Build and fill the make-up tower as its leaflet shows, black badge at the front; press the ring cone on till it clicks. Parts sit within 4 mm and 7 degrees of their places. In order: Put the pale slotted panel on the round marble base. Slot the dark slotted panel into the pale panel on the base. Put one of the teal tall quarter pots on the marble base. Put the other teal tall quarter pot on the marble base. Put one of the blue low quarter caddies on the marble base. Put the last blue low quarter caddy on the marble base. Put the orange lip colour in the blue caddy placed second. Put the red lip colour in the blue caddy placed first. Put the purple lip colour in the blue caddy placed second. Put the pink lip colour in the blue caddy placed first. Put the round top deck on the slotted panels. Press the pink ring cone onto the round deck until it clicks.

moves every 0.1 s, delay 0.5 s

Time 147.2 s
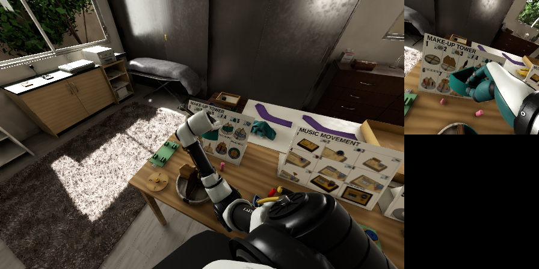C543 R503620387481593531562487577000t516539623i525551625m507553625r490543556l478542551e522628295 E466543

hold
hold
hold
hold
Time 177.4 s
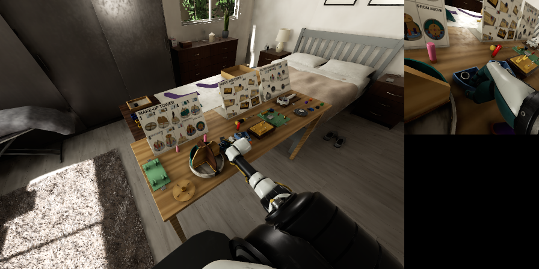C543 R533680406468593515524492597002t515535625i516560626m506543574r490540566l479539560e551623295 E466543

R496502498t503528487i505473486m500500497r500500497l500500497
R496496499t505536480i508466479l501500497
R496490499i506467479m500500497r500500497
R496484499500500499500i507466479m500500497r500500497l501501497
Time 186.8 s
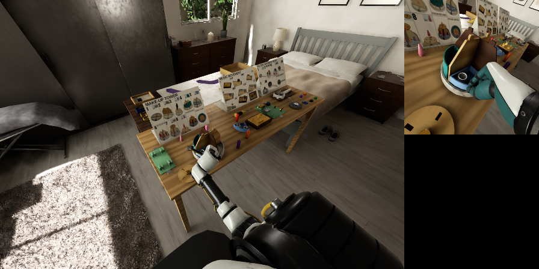C543 R500672384474592528546486588000t515543624i516554625m506545563r489543556l478542551e526636275 E466543

Rt509532483
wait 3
R498505500500500499500
R498506500
R499506500
R499506501
R499507501
R498507501
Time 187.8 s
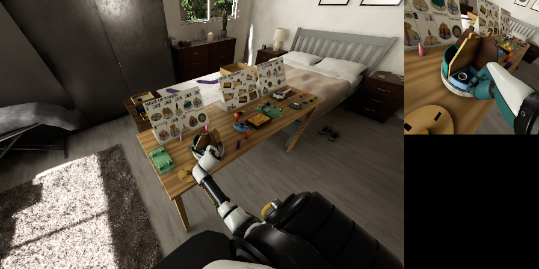C543 R500673385474592528545486588000t515542624i516553625m506545563r489543556l478542551e527636275 E466543

R498507500
R498507500
R499506500
R499506500
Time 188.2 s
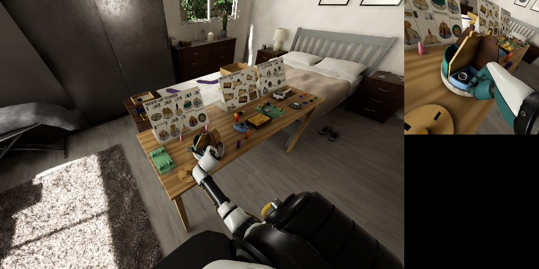C543 R500674385474592528545486588000t515543624i516554625m506545563r489543556l478542551e526636275 E466543

R498506500
R497500500
hold
hold
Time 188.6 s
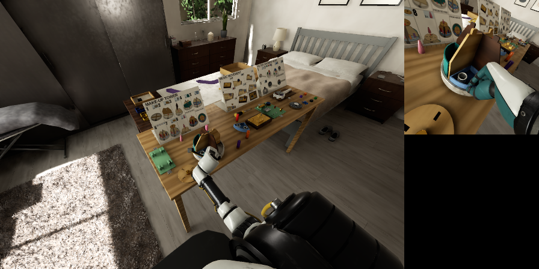C543 R500675385475593528545486588000t515543624i516554625m506545563r489543556l478542551e526636275 E466543

hold
hold
hold
hold
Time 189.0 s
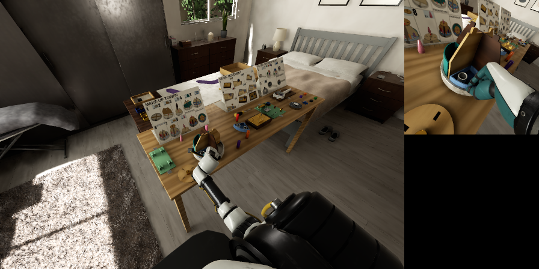C543 R500675385475593528545486588000t516543624i516554625m506545563r489543556l478542551e526636275 E466543

R499502499500499500500
R500503498
R500504498500499500500
R501505498500499500500
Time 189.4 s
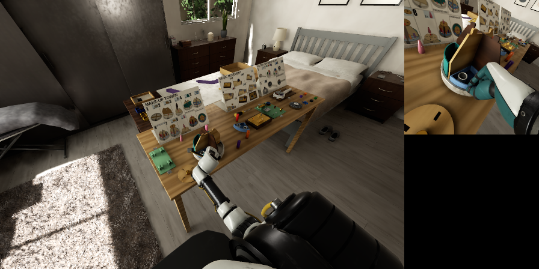C543 R500675385475593528545486588000t516543624i516554625m506545563r489543556l478542551e526636275 E466543

R501505499499499500500
R500505500
R498505500
R496505500500502499500
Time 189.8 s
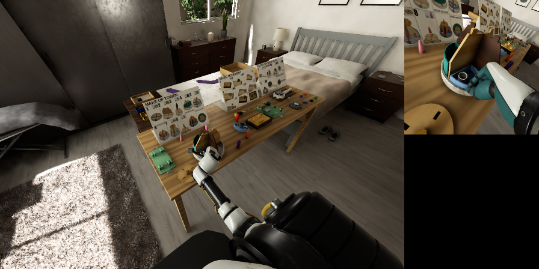C543 R500675384474592528544486588000t516543624i516554625m506545563r489543556l478542551e527636274 E466543

R495505500500503499500
R495505500
R495504500499502500500
R495504501
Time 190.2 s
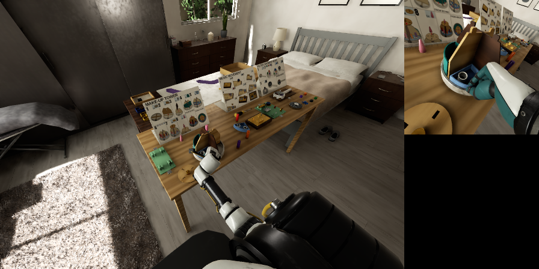C543 R500675385474592527544486589000t515542624i516553625m506545563r489543556l478542551e528636275 E466543

R497505501
R499505501500499500500
hold
R499504500500499500500t510532483i508465478
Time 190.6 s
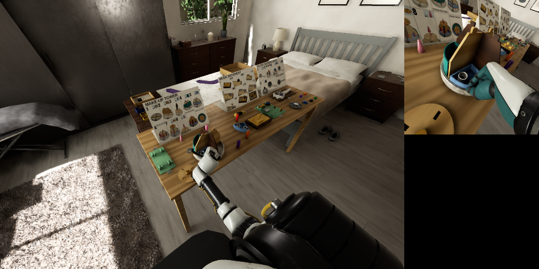C543 R500675385475593528546486588000t515543624i516554625m506545563r489543556l478542551e525636275 E466543

hold
hold
hold
R499504499500500500500
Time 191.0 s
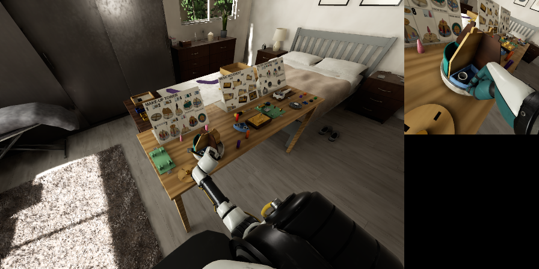C543 R500675385475593528546486588000t515542624i516553625m506545563r489543556l478542551e526636276 E466543

hold
R499505499
R498506500
R498508500
R497500500500500500500
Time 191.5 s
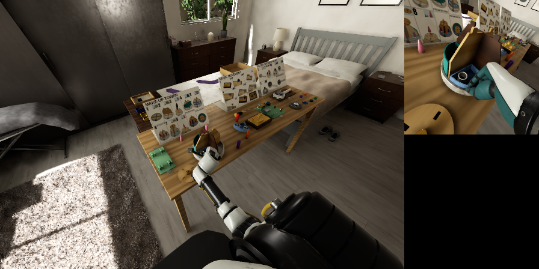C543 R500675385474593528545486588000t516542624i517553625m506545563r489543556l478542551e527636275 E466543

R498500500
hold
hold
hold
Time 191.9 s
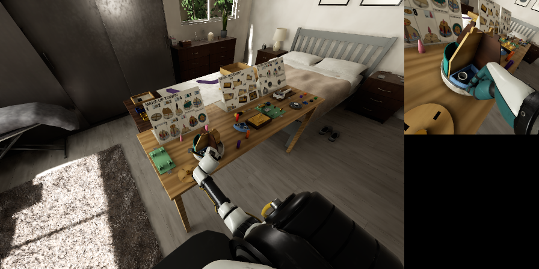C543 R500675385474592528545486588000t516542624i517553625m506545563r489543556l478542551e527636275 E466543

hold
R499499499499500500500
R499496499
R498495499
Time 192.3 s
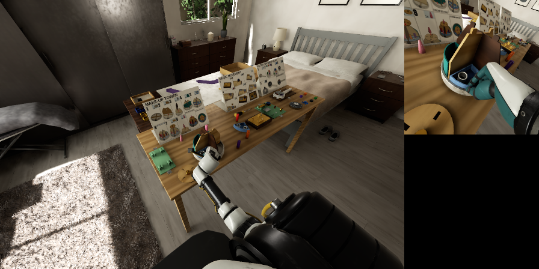C543 R500675384474592528545486588000t516542624i517553625m506545563r489543556l478542551e527636274 E466543

R498496500500500500500
R498496501
R498496501
hold
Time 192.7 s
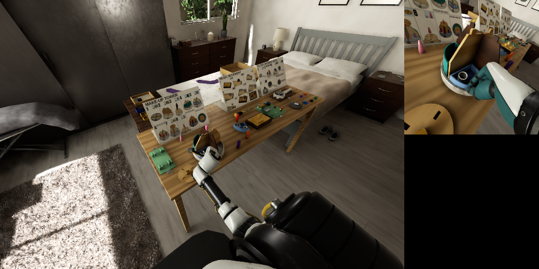C543 R500674384474593527545487588000t516542624i517553625m506545563r489543556l478542551e527636275 E466543

R498501501
hold
hold
hold
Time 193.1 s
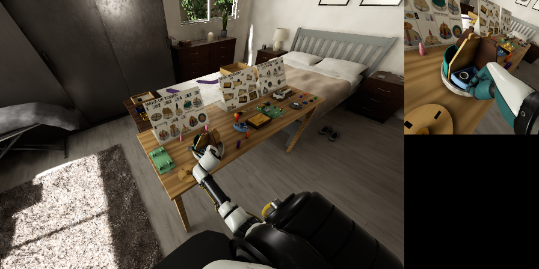C543 R500671384474593527545487588000t517542624i517553625m506545563r489543556l478542551e527636275 E466543

hold
Rt506532483
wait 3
R499503501500499500500
hold
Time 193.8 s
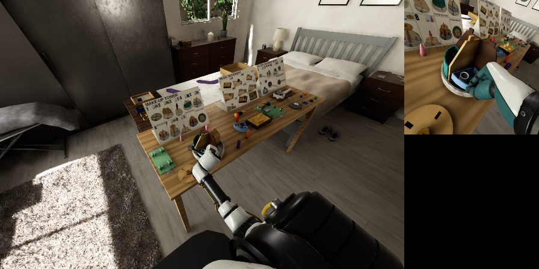C543 R500670384474593527545487588000t517542624i517553625m506545563r489543556l478542551e527636275 E466543

R499503500500499500500
R498503500500499499500
R498504500500498499500
R498504501
R499503501500499500500
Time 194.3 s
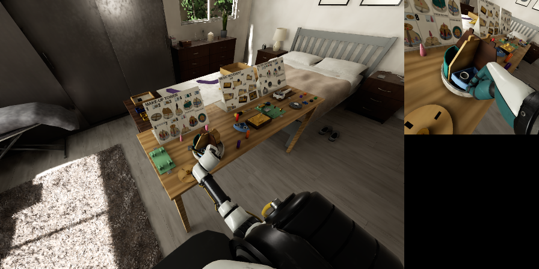C543 R500671384473593527544487589000t517542624i516553625m506545563r489543556l478542551e528636275 E466543

R499503501500499500500
hold
R498504500500499499500
R498503500500498499500
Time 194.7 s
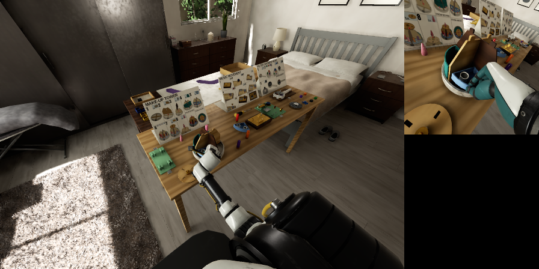C543 R500671384473593526542487590000t517542624i516553625m506545563r489543556l478542551e528636275 E466543

hold
R499503501501499500500
R499504501501499500500
R499504501500498499500
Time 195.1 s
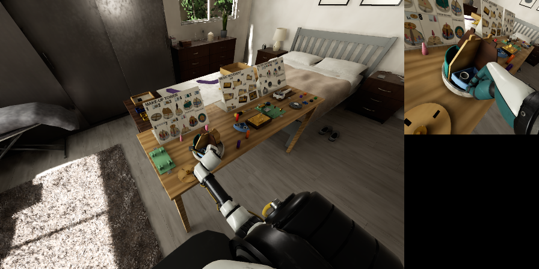C543 R500671384473593526541487590000t517542624i516553625m506545563r489543556l478542551e529636275 E466543

hold
R498503500500499500500
R498503500500499500500
R499503500500498499500
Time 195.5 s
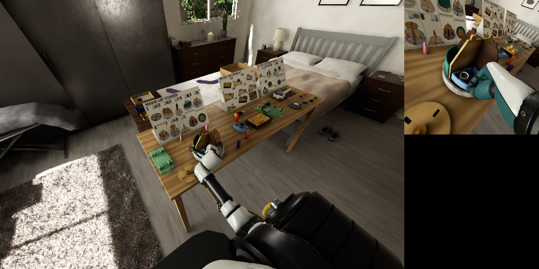C543 R500671384473593526539486591000t517542624i516553625m506545563r489543556l478542551e530636275 E466543

R499503501
Rt505532484i508465477
R498504501500499500500
R498503501500498500500
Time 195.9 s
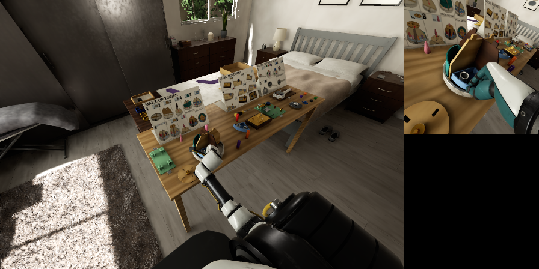C543 R500671384472593525537486592000t517542624i516553625m506545563r489543556l478542551e530636275 E466543

hold
R498503500501499499500
R498504500501499499500
R498504500500498500500
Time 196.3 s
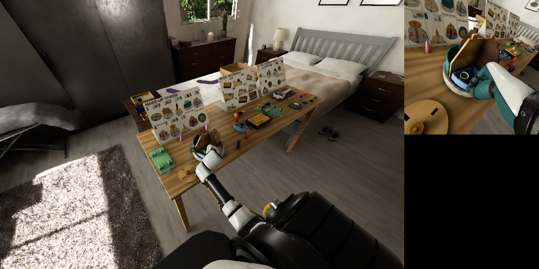C543 R501672384472593524535486593000t516542624i517553625m506545563r489543556l478542551e531636276 E466543

R499503501
R499503501500499500500
R498503501500499499500
R498503500500498499500
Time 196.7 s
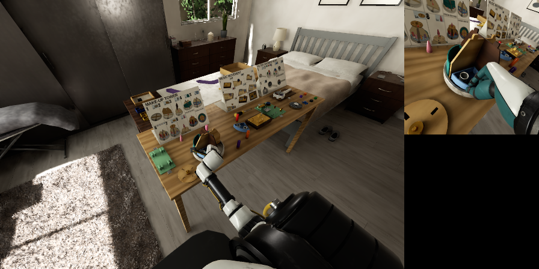C543 R501672384473593524533486593000t516541624i517553625m506545563r489543556l478542551e531636275 E466543

R498503500
hold
R499503501500499500500
R499503501500498499500
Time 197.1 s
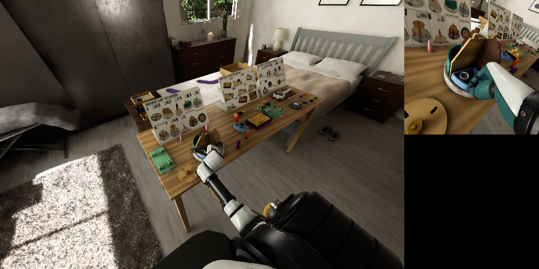C543 R501672384472593523531486594000t516541624i517553625m506545563r489543556l478542551e532635276 E466543

hold
R498503501501499500500
R498504501501499500500
R498506500
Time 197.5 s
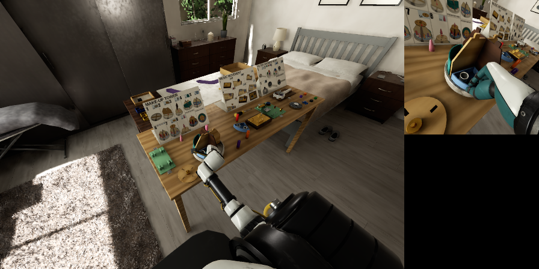C543 R501672384472593523529486595000t516541624i517553625m506545563r489543556l478542551e533635276 E466543

R498507500
R498507501
R498507501
R498507500
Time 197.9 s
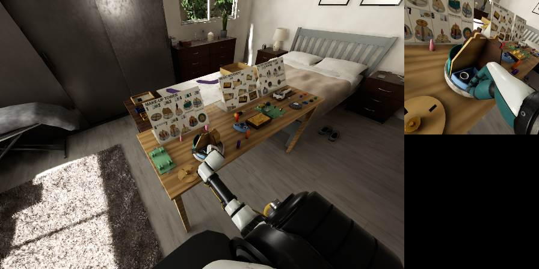C543 R501673384472593522527485595000t516541624i517553625m506545563r489543556l478542551e534635276 E466543

R498507500
R498506500
R498506500
R499506500
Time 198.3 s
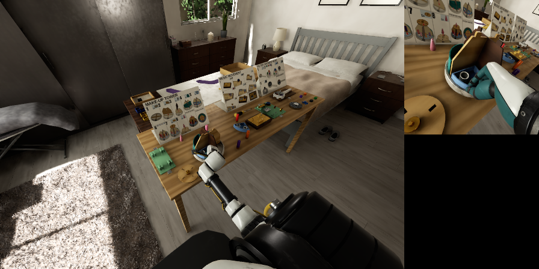C543 R501674385472593523527485595000t516541625i517553625m506545563r489543556l478542551e533635276 E466543

R497500500
R498499500
Rt505534482i508466478
R498502500
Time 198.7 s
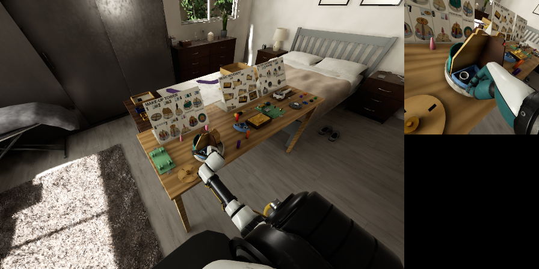C543 R501675385472593523527485595000t516541625i517552625m506545563r489543556l478542551e533635276 E466543

hold
hold
hold
R498503500
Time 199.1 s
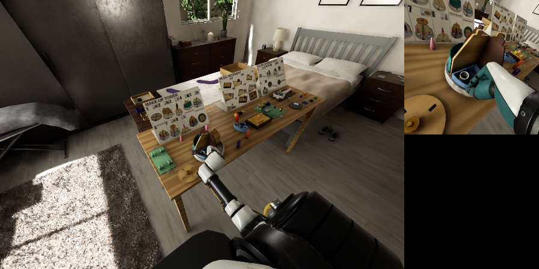C543 R501675384472593522527485595000t516541625i517552625m506545563r489543556l478542551e533635276 E466543

R497504499
R496504499500501500500
R496505499499502500500
R496505500
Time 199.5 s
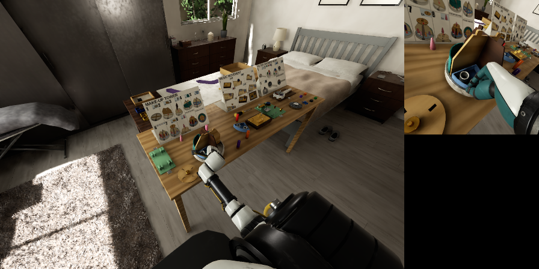C543 R501674384472593522527485595000t516541625i517552625m506545563r489543556l478542551e533635276 E466543

R497505501
R499505500500499500500
R501504499500498500500
R502504499500498500500
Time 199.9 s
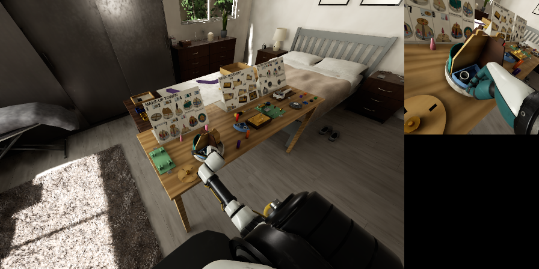C543 R500675384472593523528485595000t516541625i517552625m506545563r489543556l478542551e532635275 E466543

R502504498500498499500
R501504499500498499500
R501505500
R500505500
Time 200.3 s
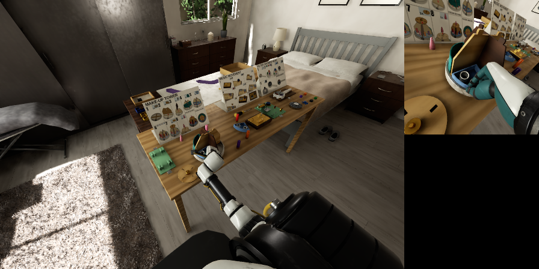C543 R501675385472593522528486595000t516541625i517552625m506545563r489543556l478542551e533635276 E466543

R499505501499501499500
R499505501499502499500
R498505500
hold
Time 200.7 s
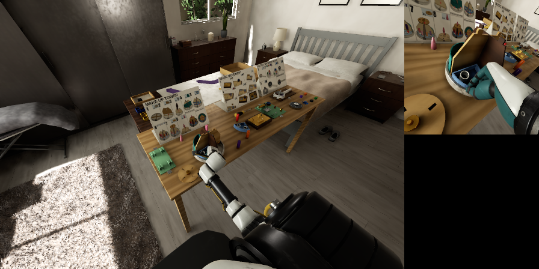C543 R501675384471593522525485596000t516541625i517552625m506545563r489543556l478542551e534635276 E466543

hold
hold
R499505499
hold
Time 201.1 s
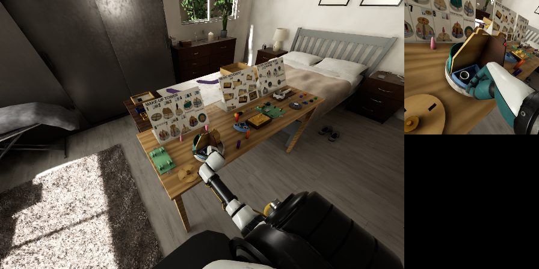C543 R501675385471593522526486595000t516541625i517552625m506545563r489543556l478542551e533635276 E466543

R499506499
R499507499
R499508499
R499509499
R498500500
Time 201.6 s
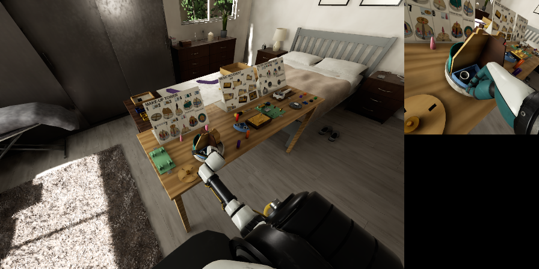C543 R501675385472593522526486595000t516541625i517552625m506545563r489543556l478542551e533635276 E466543

R498500499
hold
R498502499
hold
hold
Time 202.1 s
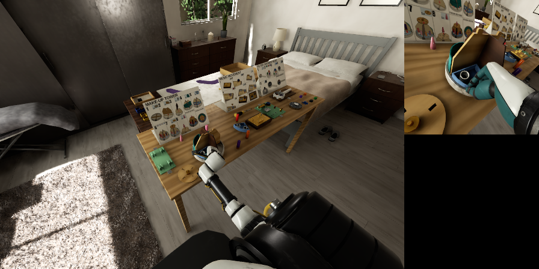C543 R501675385471593522527485595000t516541625i517552625m506545563r489543556l478542551e533635276 E466543

R499500499
R499497499
R499495499
R498495499
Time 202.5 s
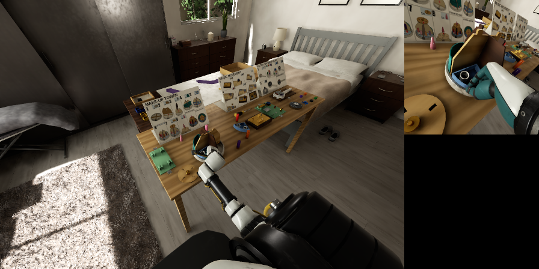C543 R501675384472593522527486595000t516541625i517552625m506545563r489543556l478542551e533635275 E466543

R498496500
R497497501501500499500
R498499501
R498501501
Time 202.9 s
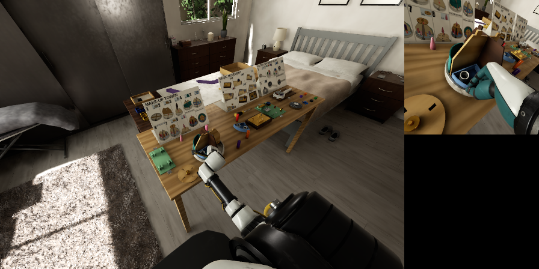C543 R501673384472593522527486595000t516541625i517552625m506545563r489543556l478542551e534635275 E466543

hold
hold
hold
hold
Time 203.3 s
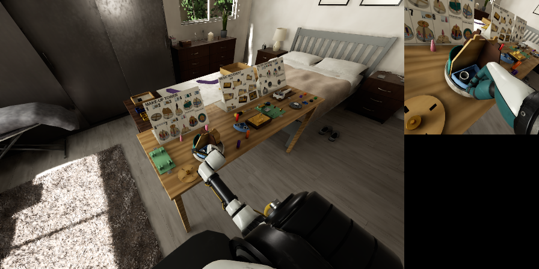C543 R501671384472593522526485595000t516541625i517552625m506545563r489543556l478542551e534635276 E466543

hold
R498503500500501500500
R498503501
R497503501499500501500
hold
R498503501499500500500
R498503501498500500500
R498503501
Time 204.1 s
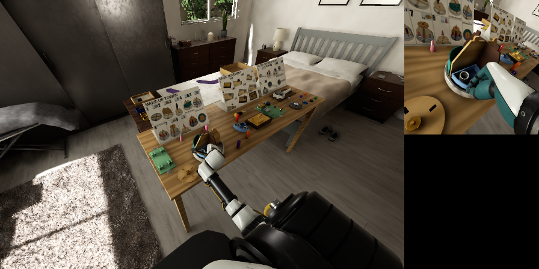C543 R501671384473594522527485595000t516541625i517552625m506545563r489543556l478542551e533635276 E466543

R498503501499501500500
R498504501499501500500i507467479
R498504501499500501500
R498504501499500501500
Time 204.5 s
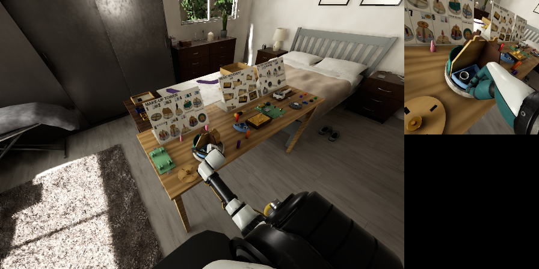C543 R501671384472594521527487595000t516541625i517552625m506545563r489543556l478542551e534635277 E466543

R498503500499500500500
R498503501499500500500
R497503501499500500500
R498503501499500500500
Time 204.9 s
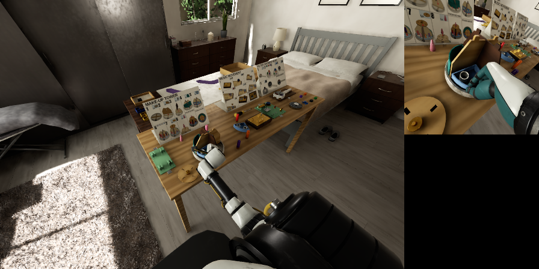C543 R501671384471594519528489595000t516541625i517552625m506545563r489543556l478542551e534635277 E466543

R498503501498500501500
R498503501
R498503501499501500500
R498504501499501500500
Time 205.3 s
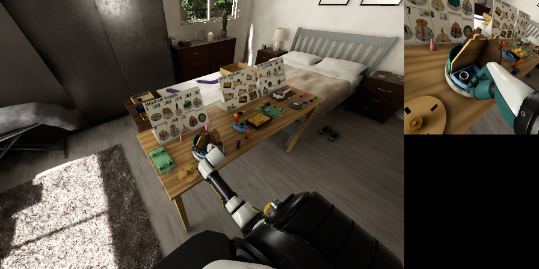C543 R501671384470594517528491596000t516541625i517552625m506545563r489543556l478542551e534635278 E466543

R497503501499500500500
R498503501499500500500
R498503501499500500500
R498503501499500501500
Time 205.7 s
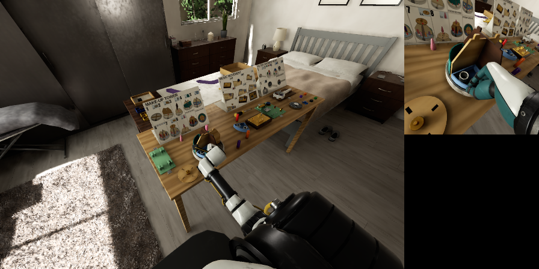C543 R501671384469594515528494596000t516541625i517552625m506545563r489543556l478542551e534634279 E466543

R498503501499500501500
R498503501499500500500
R497504501499500500500
R497504501499500500500
